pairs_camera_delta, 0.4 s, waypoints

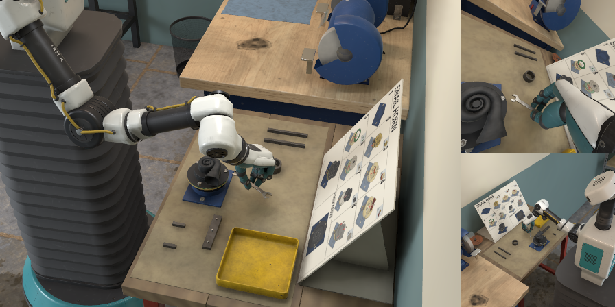R 50 67 1386, 3 77 63, 77 -43 48, 3, tips 16 36 125, 24 54 125, 6 55 125, -10 43 56, -22 42 51. Base. Camera 1010, 0 -76 -65

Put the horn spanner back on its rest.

position x=-3 y=-3 z=+5 rotation rx=+1.5 ry=-6.2 rz=-2.6 grip=-3 thumb thumb_x=+1 thumb_y=+13 thumb_z=-4 index index_x=-2 index_y=-8 index_z=-3 middle middle_x=+0 middle_y=-5 middle_z=-3 ring ring_x=+0 ring_y=-1 ring_z=+0 little little_x=+1 little_y=-1 little_z=+0 | base forward=+0 left=+0 turn_left=+0.0
